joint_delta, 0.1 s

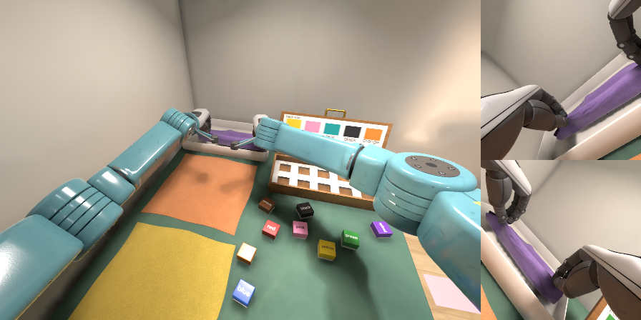R joints 87 7 -89 52 22 -49 74, 764 -59 52, 41 -1 -91, 91 -2 41, 0, tips 16 49 121, 22 53 125, 3 52 124. L joints 75 4 -44 39 16 -36 28, 803 117 52, 42 -5 -91, -90 10 -42, 0, tips 16 -49 124, 20 -63 125, 4 -57 125. Torso joints 257. Base. Head 0 40. Camera 173 0 461, 77 0 -64, 0 -100 0

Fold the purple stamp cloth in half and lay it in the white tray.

R501502503509518488487500t503520489i497481490m501492496 L500503500509512480491500t503472485i500520493m501510495 B500500500 E501500
